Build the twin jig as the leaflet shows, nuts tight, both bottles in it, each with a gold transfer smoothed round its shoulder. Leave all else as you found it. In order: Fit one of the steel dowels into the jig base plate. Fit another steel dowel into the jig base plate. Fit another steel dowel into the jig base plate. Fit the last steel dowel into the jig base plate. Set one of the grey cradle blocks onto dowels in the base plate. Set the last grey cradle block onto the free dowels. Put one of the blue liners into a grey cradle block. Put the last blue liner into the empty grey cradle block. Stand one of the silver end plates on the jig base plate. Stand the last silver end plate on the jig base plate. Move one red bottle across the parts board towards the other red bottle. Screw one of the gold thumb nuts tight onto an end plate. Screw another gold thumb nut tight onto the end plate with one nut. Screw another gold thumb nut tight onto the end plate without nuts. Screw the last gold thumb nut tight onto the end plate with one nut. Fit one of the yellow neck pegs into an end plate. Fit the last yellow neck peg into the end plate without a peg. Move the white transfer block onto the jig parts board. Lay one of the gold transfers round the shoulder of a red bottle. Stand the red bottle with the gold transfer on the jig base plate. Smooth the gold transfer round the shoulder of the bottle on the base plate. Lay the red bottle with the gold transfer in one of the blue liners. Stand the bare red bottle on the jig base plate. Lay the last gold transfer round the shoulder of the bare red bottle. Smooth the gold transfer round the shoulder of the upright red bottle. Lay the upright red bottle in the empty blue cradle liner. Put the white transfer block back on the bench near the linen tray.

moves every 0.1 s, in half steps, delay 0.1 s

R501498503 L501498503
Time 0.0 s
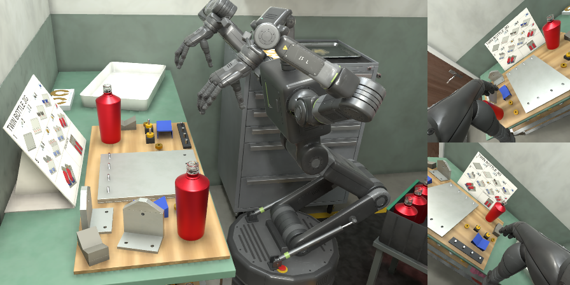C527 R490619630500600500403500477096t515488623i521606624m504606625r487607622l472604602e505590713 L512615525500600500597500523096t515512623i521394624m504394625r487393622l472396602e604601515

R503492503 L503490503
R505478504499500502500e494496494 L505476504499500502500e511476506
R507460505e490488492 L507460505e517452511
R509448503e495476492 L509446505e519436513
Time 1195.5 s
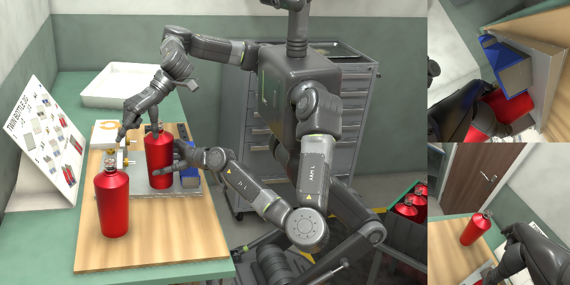C527 R456634511484598487426479436072t515488623i515606624m506544574r490540566l478539559e474594613 L467666530405530493507497400069t516497625i520410628m504414626r487412622l472401605e565663454

hold
Lr500505500
Lr500507500
Lr500502500
R501496503 Lt499449491r500497500
R502488501
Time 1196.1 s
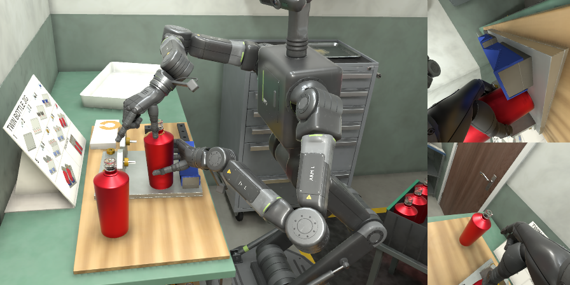C527 R456633511484598487426479436072t515488623i515606624m506544574r490540566l478539559e474594613 L467666530405530493507497400069t516497625i520410628m504414626r487412622l472401605e565663454

R503476499 Lr501500500l501504502
R503462499 Lt499450491r501507500
R502452501
R501446503 Lt499449491r500499500
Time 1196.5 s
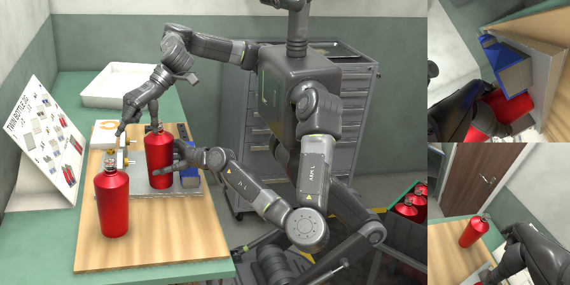C527 R456627510484598487426479436072t515488623i515606624m506544574r490540566l478539559e475590612 L467666530405530493507497400069t516497625i520410628m504414626r488413622l473401605e565663454

R499450508 Lr500496500
R490466526e503480520
R484482545 Lr500506500
R480494555
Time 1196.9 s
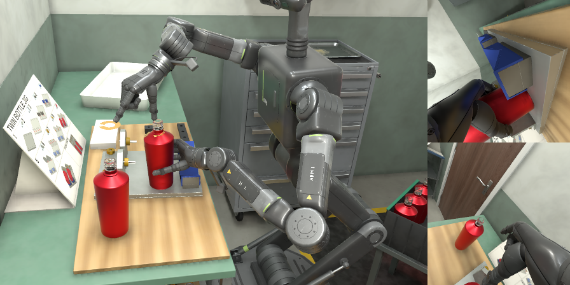C527 R454619515484598487426479436072t515488623i515606624m506544574r490540566l478539559e475587616 L467666530405530493507497400069t516497625i520410628m504414626r488412622l473401605e565663454

R483498553
R485498548 Lr500496500
R488498538
R494498523 Lr500499500l500503502
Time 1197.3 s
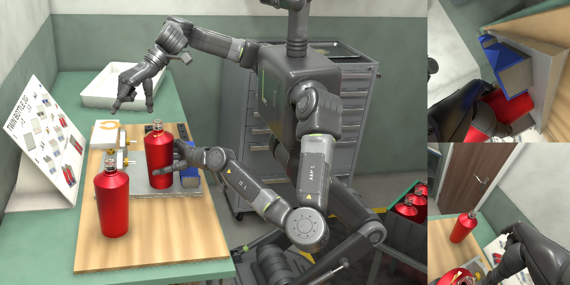C527 R450619524484598487426479436072t515488623i515606624m506544574r490540566l478539559e474588626 L467666530405530493507497400069t516497625i520410628m504414626r488411622l473401605e565662454

R499498508 Lr500507499
R502498501
Lr500499500l500504502
Lt498449491r500496500
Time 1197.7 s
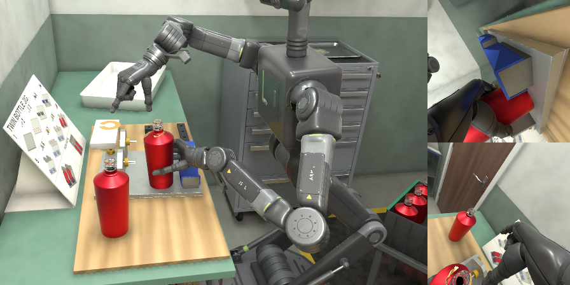C527 R450619525484598487426479436072t515488623i515606624m506544574r490540566l478539559e474589626 L467666530405530493507497400069t516497625i520410628m504414626r488413622l472402605e565662454

hold
Li500522501r500503500
Lr500508500l501503501
Li500524501r500506500
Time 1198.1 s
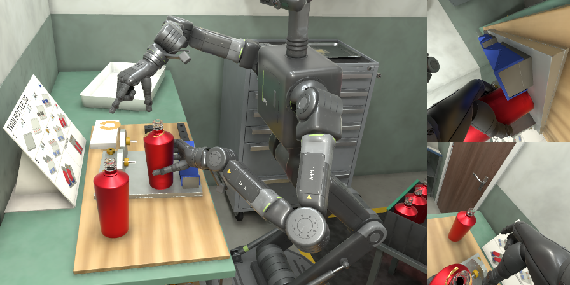C527 R450620525484598487426479436072t515488623i515606624m506544574r490540566l478539559e474589626 L467666530405530493507497400070t516497625i521408628m504414626r488413622l472401605e565662454

Lr500497500
Li500526500m500521495r500496500l500504502
hold
Lt497449491i500525500r500506500
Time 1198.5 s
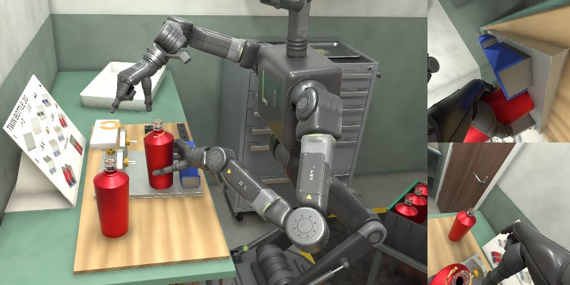C527 R450620525484598487426479436072t515488623i515606624m506544574r490540566l478539559e474589626 L467666530405530493507497400070t516497625i521410628m503415626r487410622l473402606e565662454

hold
Li500522501r500503500l500502501
Lt498448491r500496500
hold
R507498488 Lt498449491i500527500r500499500
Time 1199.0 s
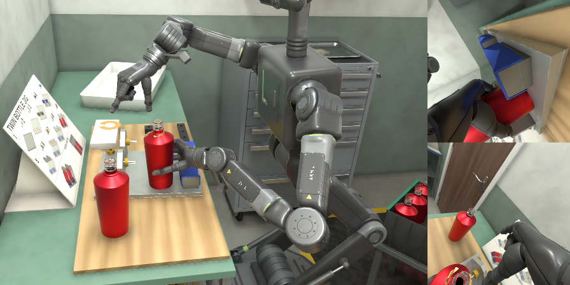C527 R450620525484598487426479436072t515488623i515606624m506544574r490540566l478539559e474589626 L467666530405530493507497400071t516497625i521407628m503414626r487411622l472401605e565662454

R512498468 Lr500507500
R516498450e503492452
R518498445e507488445 Li500523501r500500499
R518504451 Lr500496500
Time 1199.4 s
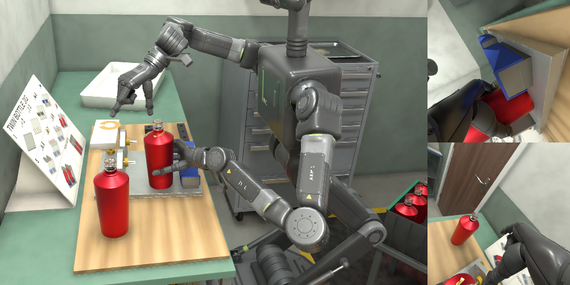C527 R452620516484598487426480436072t515488623i515606624m506544574r490540566l478539559e475587617 L467666530405530493507497400070t515497625i521409628m503415626r487413622l472401605e565663454

R516514461
R510522478 Lt498449491i499527500r500501500
R504530495 Li499528500r500507500
R501530504
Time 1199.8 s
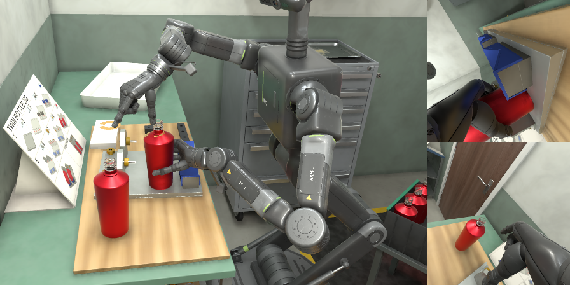C527 R454624510484598487426480436072t515488623i515606624m506544574r490540566l478539559e475589612 L467667530405530493507497400070t515497625i521410628m503415626r487413622l473401605e565663454

R502528507 Li500523501r500497500
R502524505
R503520503
R501516503 Li500528500m502521495r500507500
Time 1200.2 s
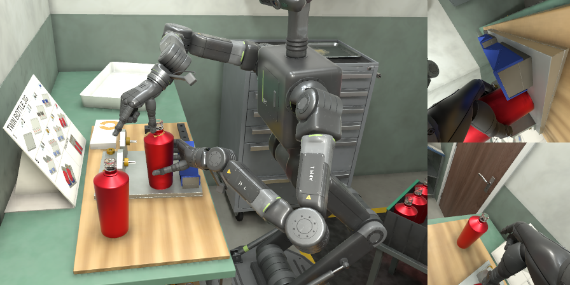C527 R454630510484598487426479436072t515488623i515606624m506544574r490540566l478539559e474592612 L467666530405530493507497400071t515497625i521407628m503415626r487410622l472401605e565663454

R501516504
R501510504 Li499526500r500502500
R503504503 Li499523500r500496500l499503501
R504498501
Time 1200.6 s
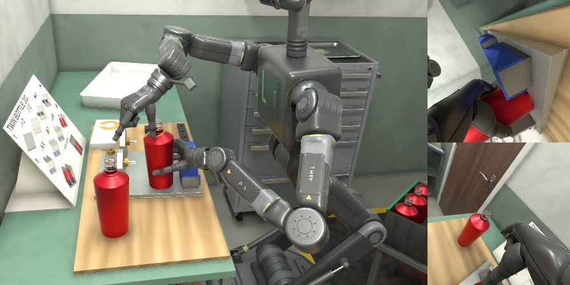C527 R454633511484598487426479436072t515488623i515606624m506544574r490540566l478539559e474594613 L467666530405530493507497400070t515497625i521410628m504414626r487412622l473401605e565663454

Li499522501r500501500
Lr501507500l500504502
R501500503
R501508503 Li500527500r500497500
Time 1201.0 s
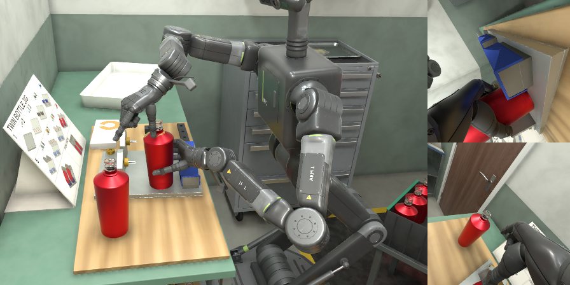C527 R454633510484598487426479436072t515488623i515606624m506544574r490540566l478539559e474594612 L467666530405530493507497400071t516497625i521408628m504415626r488414622l472402606e565663454

R501516503
R501516503e500502500
R501512504 Li499523501r500507499l500502501
R502506505
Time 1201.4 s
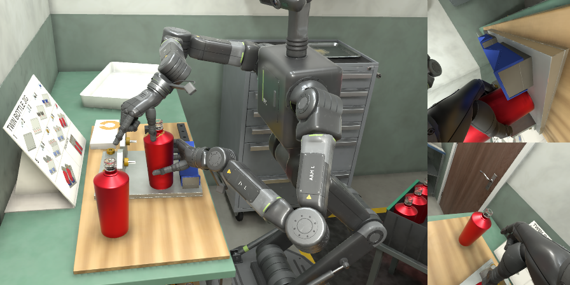C527 R454636510484598487426479436072t516488623i515606624m506544574r490540566l478539559e474595613 L467666530405530493507497400070t516497625i521409628m504414626r488412622l473401605e565662454

Li499525500r500501500
R501506504 Li499529500r500496500
hold
Rt498499499 Li499523500r500501500l499503501
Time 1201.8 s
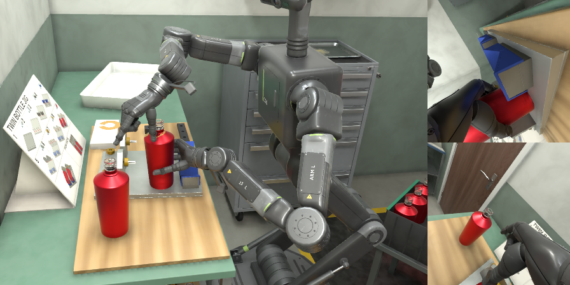C527 R454636511485598487426480436072t516488623i515606624m506544574r490540566l478539559e474595613 L467666530405530493507497400070t515497625i521410628m504414626r488410621l473401605e565662454

Lr500507500
hold
Lt499449491r500498500l499504502
hold
R499504504t498498499
R499498502 Lr500503500
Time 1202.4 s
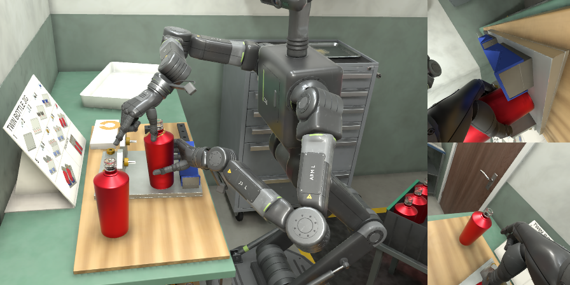C527 R454636511485598487426480436072t515488623i515606624m506544574r490540566l478539559e474595612 L467666530405530493507497400069t515497625i521410628m504414626r487411622l472401605e565662454

R499490502t498498499 Lr500505500l500503501
R501480503 Lr500502500
R505476504t500500501 Lr500497500
R517482506t501501501 Ll500504502
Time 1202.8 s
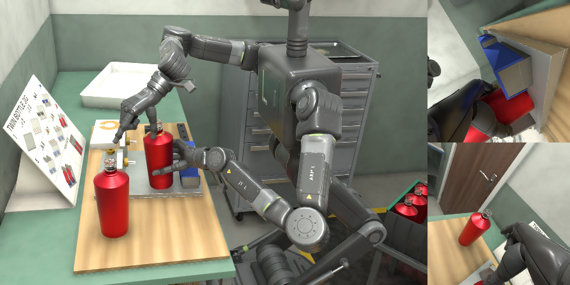C527 R454633511484598487426480436073t514487622i515606624m506544574r490540566l478539559e474594612 L467666530405530493507497400070t516497625i521411628m504415626r487412622l472402605e565662454

R523492506 Lr500499500
R515504505 Lr500507500
R505514504
R501518503 Lr500499500l500502501
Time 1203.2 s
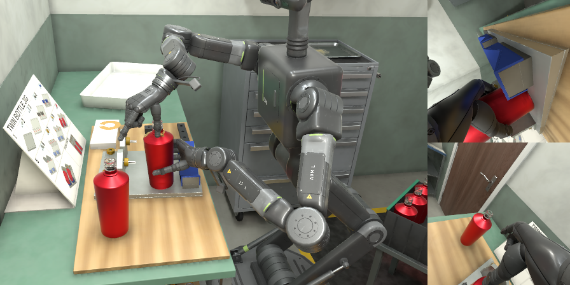C527 R457634511484598487426479436072t515488623i515606624m506544574r490540566l478539559e474594613 L467666530405530493507497400069t516497625i521410628m504415626r487414622l472402606e565662454

R501512503 Lm500521494r500496500
R502508505
R501508504 Lt498449491r500504500
Lr501508500
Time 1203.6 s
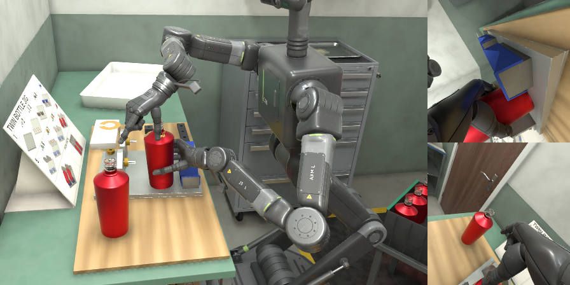C527 R457635511484598487426480436071t516489623i515606624m506544574r490540566l478539559e474595613 L467666530405530493507497400069t515497625i521410628m504414626r487411622l473401605e565662454

Rt498498499 Lr500506500
Lr500497500
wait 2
Rt498499499 Lr500507500l499503501
Rt497499499
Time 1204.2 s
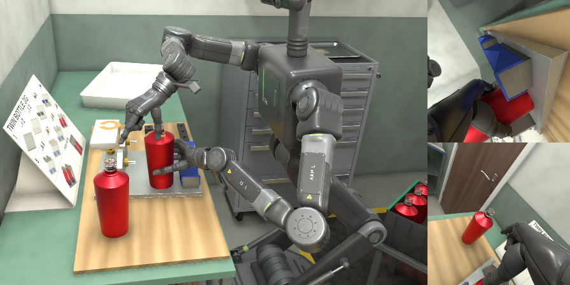C527 R457635511485598487426480436072t516488623i515606624m506544574r490540566l478539559e474595613 L467667530405530493507497400069t515497625i521410628m504414626r487411622l473401605e565663454

R501504504 Lr500502500
R501498504t497499499 Lr500496500l500504502
R499490502t497500499
R499482502t497501500 Lr500501500
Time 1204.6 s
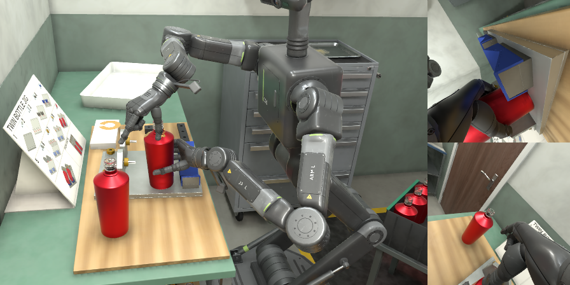C527 R458635511485598487426480436071t515489622i515606624m506544574r490540566l478539559e474594613 L467666530405530493507497400069t515497625i520410628m504414626r487411622l472401605e565662454

R505478504t500501501 Lr501507500l499503501
R515482512t501499501
R520490516e502486507 Lt499449491r500498500
R513504511t501499500 Lr500496499l500504502
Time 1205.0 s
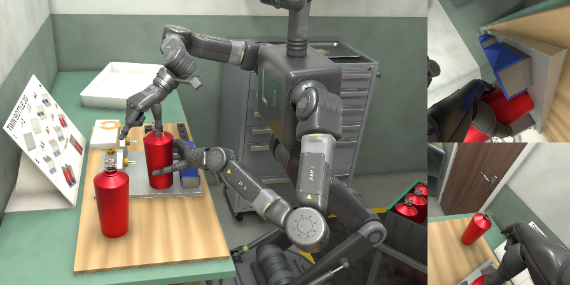C527 R459632512484598487426479436072t514488623i515606624m506544574r490540566l478539559e474592614 L467666530405530493507497400069t516497625i520410628m504415626r488414622l472402606e565662454

R504514506
R501516503 Lr500505500l500503501
R499512502
R501510504 Lt498449491r500502500
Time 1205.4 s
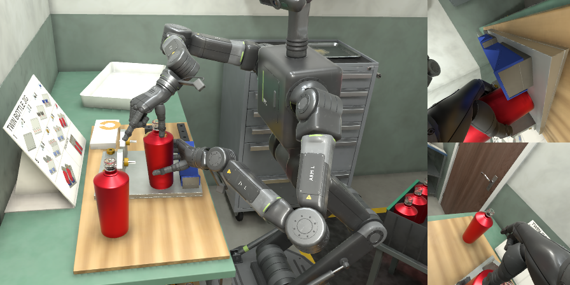C527 R460634513484598487426479436072t516488623i515606624m506544574r490540566l478539559e474593614 L467666530405530493507497400069t516497625i520410628m503415626r488413622l472402606e565663454

Lr500496500
hold
Rt496501500 Lr500501500
Rt495501500 Lr500508500
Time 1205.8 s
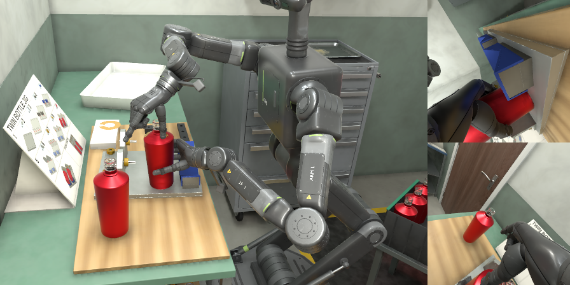C527 R460635513485598487426480436073t518487623i515606624m506544574r490540566l478539559e474593614 L467666530405530493507497400069t516497625i520410628m503415626r488410622l472402606e565663454

hold
Rt494501500 Lt497449491r500497500
Rt494501499
Rt494502499
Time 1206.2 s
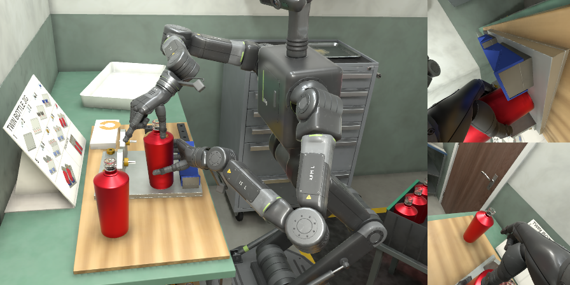C527 R460635513485598487426480436072t517488623i515606624m506544574r490540566l478539559e474593614 L467666530405530493507496400069t516497625i520410628m504415626r487411622l472402606e565663454

R497504503t494503500 Lr500506500
R497498503t494505501
R499490504t495505501 Lr500502500
R499482502t494504500 Lr500496500l501503501
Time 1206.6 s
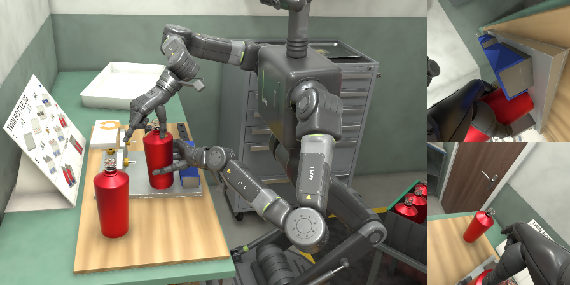C527 R460634513485598487426480436069t514491623i515606624m506544574r490540566l478539559e474593614 L467666530405530493507496400069t516497625i520411628m504415626r487413622l472402606e565663454

R503480503t495502500
R510484512t501497500 Li501522501r500500499
R514490520t503496500 Lr500507500
R510494514t504496500
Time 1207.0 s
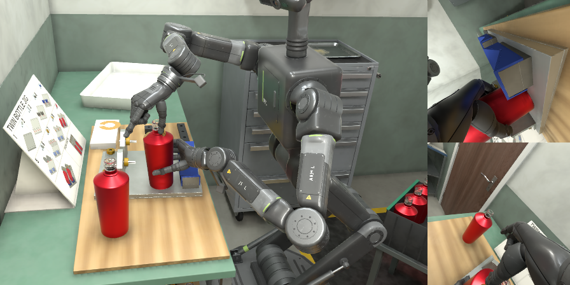C527 R461631515484598487426479436070t512490623i515606624m506544574r490540566l478539559e474592616 L467666530405530493507497400070t516497625i521409628m504415626r487413621l473402606e565663454

R506496506t503498500 Li500525500r500498500
hold
hold
R499506502 Li500522501r500501500l499503501
R501516503 Lr500504500
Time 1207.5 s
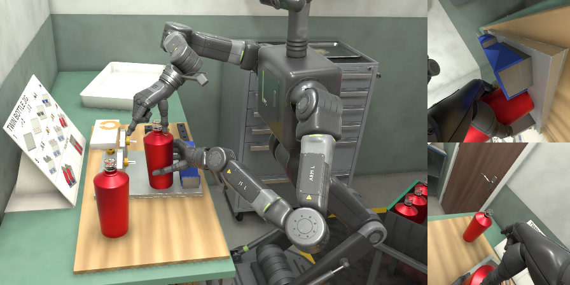C527 R462631515484598487426479436072t515488623i515606624m506544574r490540566l478539559e474592616 L467666530405530493507497400070t516497625i521411628m504415626r487411621l473402606e565663454

R501518503
R501514503 Li500527500r500498500
R499508504
hold
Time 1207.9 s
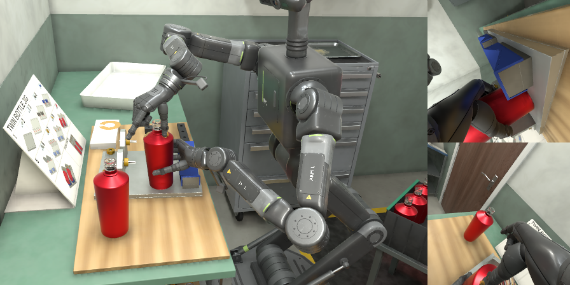C527 R462634515484598487426479436073t517487623i515606624m506544574r490540566l478539559e474594616 L467666530405530493507497400070t516498625i521410628m504415626r487412622l472402606e565663454

Rt497501500 Lt497448491i500523501r500502500
Lm501521495r500505500
Rt496502500 Li499525500r500503500
Rt495502500 Lt497448491i499528500m501520495r500497500
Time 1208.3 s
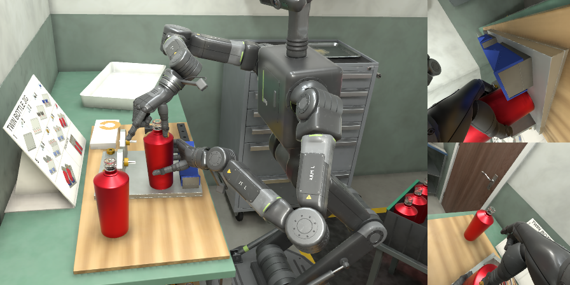C527 R462634515485598487426480436074t517486622i515606624m506544574r490540566l478539559e474594616 L467666530405530493507497400071t515498625i521410628m504415626r487413622l473402606e565663454

hold
Rt495503501 Li500522501r500498500
Lr500505500
R499502504t494503500 Li500524500r500507500
R501496504t494503500 Li499527500r500501500
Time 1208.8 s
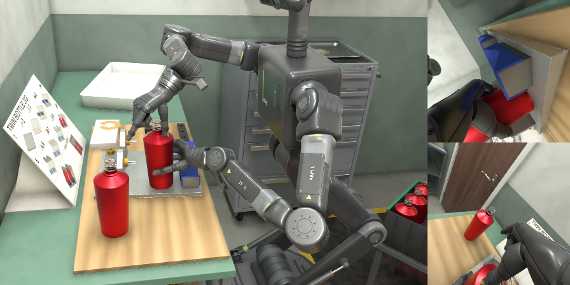C527 R462634515485598487426480436073t517487623i515606624m506544574r490540566l478539559e474594616 L467666530405530492507497400072t515498625i521408628m504415626r487413622l472402606e565663454

R501490504t494503500 Lr500497500
R499482502t494503500 Li499522501
R501478503e503484503
R507484511t500499500 Li500524500r500504500l500502501
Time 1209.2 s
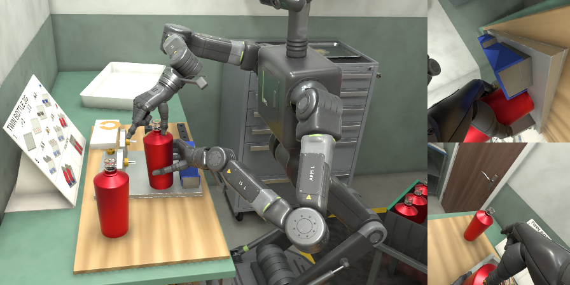C527 R462632515484598487426480436070t511490623i515606624m506544574r490540566l478539559e474592616 L467666530405530493507497400071t515498625i521408628m504415626r487411622l472402606e565663454

R510494519t501498500 Li500527500r500506500
R508506518t503498499 Lr500502500
R504514508t503499500 Li499522501r500497500l499501501
R501518503t503499500
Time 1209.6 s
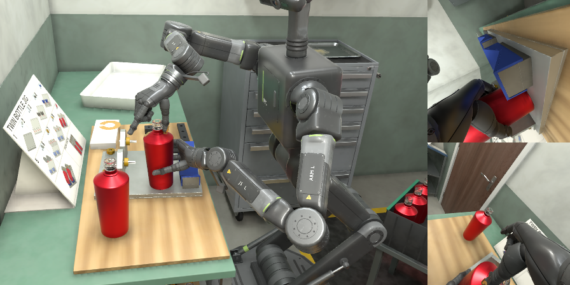C527 R463632518484598487426479436071t513489623i515606624m506544574r490540566l478539559e474592619 L467667530405530493507497400070t514498625i521411628m504415626r487413622l473401605e565663454

R502514501 Li499524500r500499500
R501508503 Lt499449491i500528500r500506500
R501506504
Rt498502501 Lt499448491i500523501r500499500
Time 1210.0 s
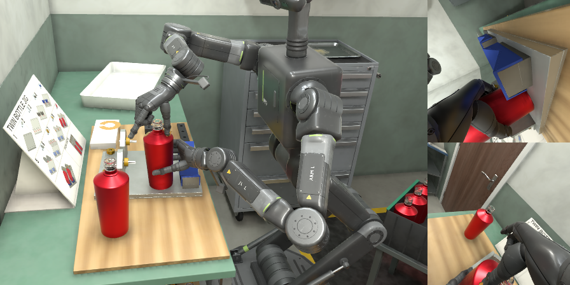C527 R463634517484598487426480436074t517486622i515606624m506544574r490540566l478539559e474593618 L467667530405530493507497400070t514498625i521411628m504415626r487413622l472401605e565663454

R499504504 Li499521501r500496500
Rt497503501 Li499524500r500497500
Rt496504501 Lt499449491i499528500r500504500
Li499529500r501508500
